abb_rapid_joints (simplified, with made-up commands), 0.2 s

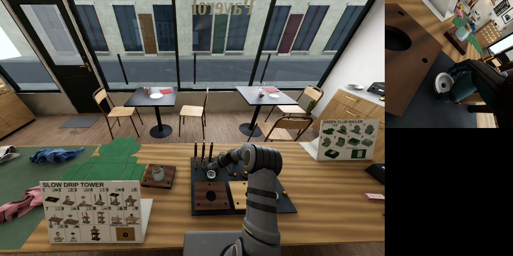R joints 16 49 8 95 45 47 -125, 490 33 839, 0 0 -100, 17 99 0, 48, tips 13 8 105, 20 68 105, 5 68 105. Torso joints 589. Base. Head -1 38. Camera 27 157 1575, 79 -1 -61, -1 -100 0
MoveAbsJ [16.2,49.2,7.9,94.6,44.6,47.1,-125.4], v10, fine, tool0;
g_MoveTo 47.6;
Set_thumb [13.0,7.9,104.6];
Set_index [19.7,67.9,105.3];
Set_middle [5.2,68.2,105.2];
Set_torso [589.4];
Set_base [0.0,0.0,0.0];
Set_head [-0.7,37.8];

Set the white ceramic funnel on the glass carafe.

MoveAbsJ [12.5,44.0,9.1,97.2,44.8,46.3,-120.2], v200, fine, tool0;
g_MoveTo 31.4;
Set_thumb [13.9,24.8,102.6];
Set_index [18.8,59.3,104.4];
Set_middle [5.2,58.7,103.3];
